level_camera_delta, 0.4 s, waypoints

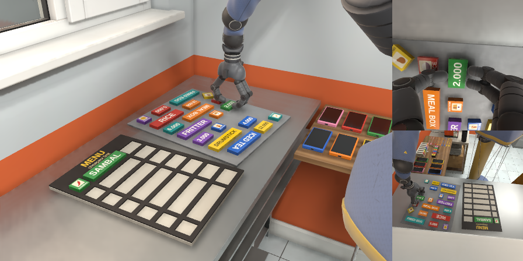R 131 639 1353, -1 100 0, 81 0 -59, 38, tips 0 -31 159, 15 29 160, -15 29 161. Base. Camera 661, 0 49 87, 100 0 0

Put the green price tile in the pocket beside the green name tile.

R499502500500500500488t500507500i500495500m500494500 B500500500
